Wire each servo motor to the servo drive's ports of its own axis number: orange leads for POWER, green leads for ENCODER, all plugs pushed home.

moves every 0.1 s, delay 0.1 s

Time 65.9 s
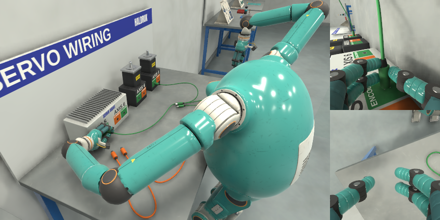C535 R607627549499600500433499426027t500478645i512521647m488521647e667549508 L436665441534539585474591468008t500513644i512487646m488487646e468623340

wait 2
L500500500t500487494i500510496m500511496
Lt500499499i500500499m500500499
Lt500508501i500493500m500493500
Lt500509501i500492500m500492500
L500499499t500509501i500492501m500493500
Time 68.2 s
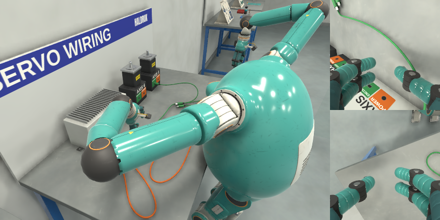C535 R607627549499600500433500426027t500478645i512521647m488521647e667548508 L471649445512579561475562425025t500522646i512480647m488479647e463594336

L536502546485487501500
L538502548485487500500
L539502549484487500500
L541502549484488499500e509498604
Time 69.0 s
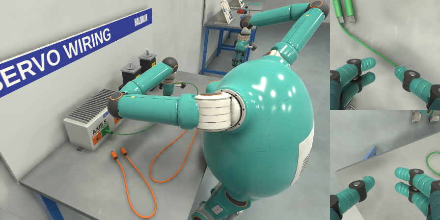C535 R607627549499600500433500426027t500478645i512521647m488521647e667549508 L504652485495598520507520402025t500522646i512480647m488479647e462606415

L535510542489491497500
L529515536493493497500
L522520528496496498500
L516521521499498499500
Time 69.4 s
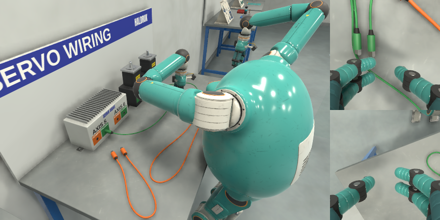C535 R607627549499600500433500426027t500478645i512521647m488521647e667549508 L520656503497600501521501402025t500522646i512480647m488479647e481606439

L512519515
L508514510
hold
hold
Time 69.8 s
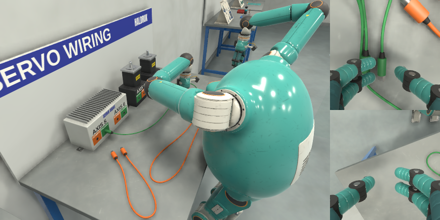C535 R607627549499600500433500426027t500478645i512521647m488521647e667549508 L526664510498600499523500403025t500522646i512480647m488479647e490608445

hold
L498505500
L497511501501499501500
L497515501501499502500
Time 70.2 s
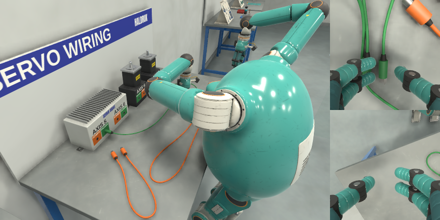C535 R607627549499600500433499426027t500478645i512521647m488521647e667548508 L525665510498600500523500403025t500522646i512480647m488479647e490609445

L498517501
L499515501500499501500
L500511501t500495500i500504500m500505500
L500507500i500505500m500506500
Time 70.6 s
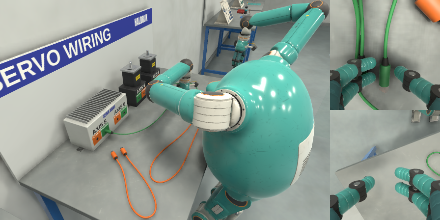C535 R607627549499600500433499426027t500478645i512521647m488521647e667549508 L524672510496600500524501403025t500522646i512480647m488480647e491612445

L500505500t500495500m500505500
Lt500495500i500505500m500506500
Lt500495500i500505500m500506500
L499504501501500500500t500495500i500505500m500506500
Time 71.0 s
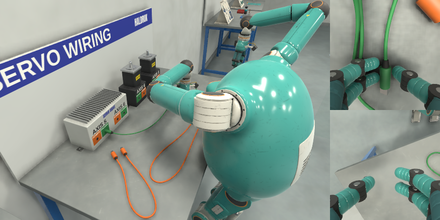C535 R607627549499600500433500426027t500478645i512521647m488521647e667549508 L525672510496600500524501403016t500518646i512485647m488486647e491613445

Lt500499500i500505500m500501499
Li500505500
Lt500498499i500501500m500503499
Lt500489496i500505497m500510497
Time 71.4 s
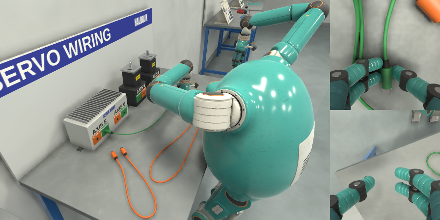C535 R607627549499600500433499426027t500478645i512521647m488521647e667549508 L525672510496600500524501403012t500518646i512490647m488488647e491613444

L500503501t500481492i500511494m500516494
Lt500476489i500516492m500518492
Li500515493m500518492
L500500500i500515493
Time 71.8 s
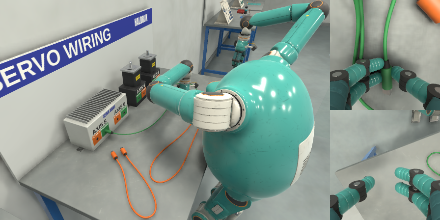C535 R607627549499600500433499426027t500478645i512521647m488521647e667549508 L525672510496600500524501403008t500516645i512491646m488490647e491613445

L500496500
L500488500
L500480500e497486502
L500477500
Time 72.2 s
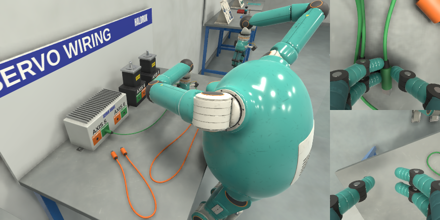C535 R607627549499600500433499426027t500478645i512521647m488521647e667548508 L525670510496600501524502403008t500515645i512491646m488489647e490612445

L500478500
L500486500
hold
hold
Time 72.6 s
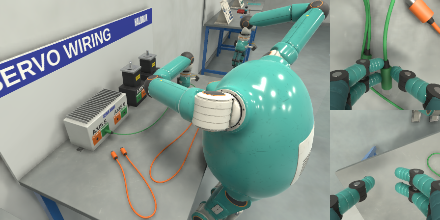C535 R607627549499600500433499426027t500478645i512521647m488521647e667548508 L525662510496600501524502403008t500515645i512491646m488489647e489606445

hold
L498495498500501500500
L496489496500503500500
L491481493500505500500
